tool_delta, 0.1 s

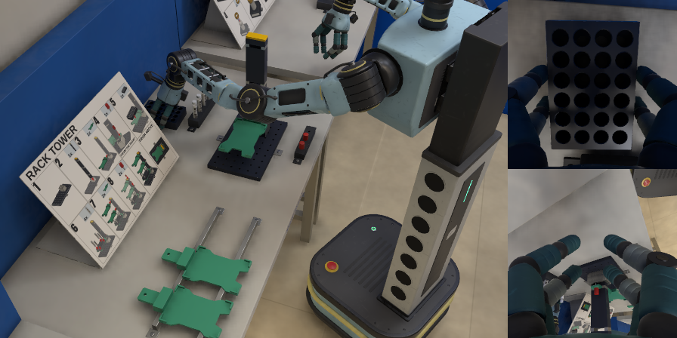R 228 962 1507, -29 93 -24, 65 0 -76, 22, tips 19 -19 131, 19 19 131, -19 20 131, -19 -20 131. L -277 1096 1366, -36 93 11, 28 0 96, 82, tips 18 49 131, 19 -49 131, -19 -50 131, -19 49 132. Base. Camera 1117, 0 70 71, 100 0 0

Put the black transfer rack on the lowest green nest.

R500500500500500500501t500500500i500500500m500501500r500500500 L500500500500500500482t500476499i500537496m500535497r500466497 B500500500
